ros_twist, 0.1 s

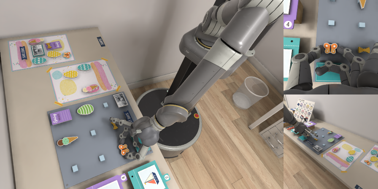R 653 87 851, 52 -21 -83, -34 -94 2, 40, tips 0 -33 176, 30 126 155, 0 30 178, -30 -25 119. Camera 916 242 1631, -52 -31 -80, -69 70 18

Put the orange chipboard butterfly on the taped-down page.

twist: {linear: {x: -0.002, y: -0.009, z: 0.001}, angular: {x: -0.03, y: 0.01, z: 0.02}}
gripper: {position: 0.041}
thumb: {thumb_x: 0.000, thumb_y: 0.000, thumb_z: 0.000}
index: {index_x: 0.000, index_y: 0.000, index_z: 0.000}
middle: {middle_x: 0.000, middle_y: 0.000, middle_z: 0.000}
ring: {ring_x: 0.000, ring_y: 0.000, ring_z: 0.000}
